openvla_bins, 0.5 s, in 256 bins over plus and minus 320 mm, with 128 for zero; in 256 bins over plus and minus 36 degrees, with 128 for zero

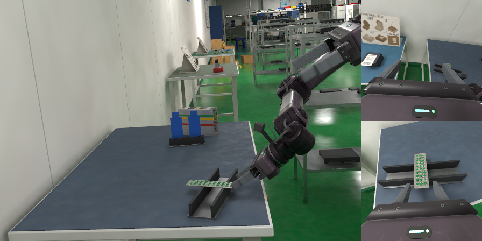R 165 170 1173, -70 58 42, 35 -24 91, 58. L 233 -100 786, -81 50 29, 15 -30 94, 110. Base. Camera 502, -8 -97 -23

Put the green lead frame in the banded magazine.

124 133 131 129 130 128 84 128 128 128 128 128 128 255 128 128 128
